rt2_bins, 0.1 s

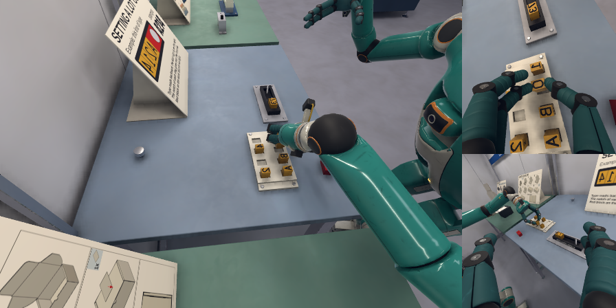R 454 -217 230, 41 88 -23, 85 -46 -23, 126, tips 0 -75 146, 12 74 147, -12 74 147. L 560 118 57, 22 -64 -74, -96 -2 -27, 19, tips 0 16 146, 12 -24 146, -12 -16 148. Base. Camera 628 550 495, 10 -63 -77, -99 -16 0

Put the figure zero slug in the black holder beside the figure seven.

0 128 128 128 128 128 128 0 128 128 128 128 128 128 128 128 128 129 119 134 128 128 128 246 128 128 128 128 128 128 128 128 128 128 128 128
